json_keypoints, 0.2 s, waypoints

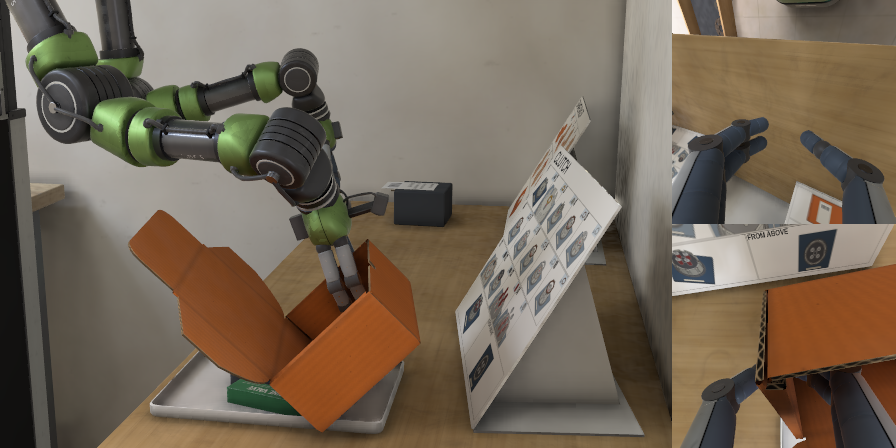R 664 -340 977, 34 3 -94, 10 -100 0, 4, tips 0 -10 144, 12 9 145, -12 12 146. L 499 236 999, 28 -36 -89, 4 93 -36, 35, tips 0 27 145, 12 -25 147, -12 -26 147. Base. Camera 904 -1536 1367, -21 95 -23, 98 22 -1
{"right": {"points": [623.5, -344.0, 1090.0, 663.1, -328.5, 977.2, 665.4, -352.1, 977.2], "thumb": [0.0, -10.3, 143.7], "index": [11.5, 9.5, 145.5], "middle": [-11.5, 11.6, 145.5]}, "left": {"points": [465.9, 279.3, 1105.5, 500.4, 261.8, 988.6, 498.1, 210.6, 1008.5], "thumb": [0.0, 26.6, 145.3], "index": [11.5, -25.1, 146.9], "middle": [-11.5, -25.6, 147.0]}, "base": [0.0, 0.0, 0.000]}

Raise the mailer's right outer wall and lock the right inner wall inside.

{"right": {"points": [622.7, -344.2, 1104.7, 663.2, -330.4, 992.1, 665.4, -350.3, 992.3], "thumb": [0.0, 9.2, 133.6], "index": [11.5, -5.7, 138.8], "middle": [-11.5, -3.8, 138.8]}, "left": {"points": [465.8, 278.9, 1104.8, 500.4, 260.6, 988.2, 497.2, 209.9, 1008.0], "thumb": [0.0, 27.0, 145.7], "middle": [-11.5, -25.5, 147.4]}, "base": [0.3, -0.1, 0.000]}
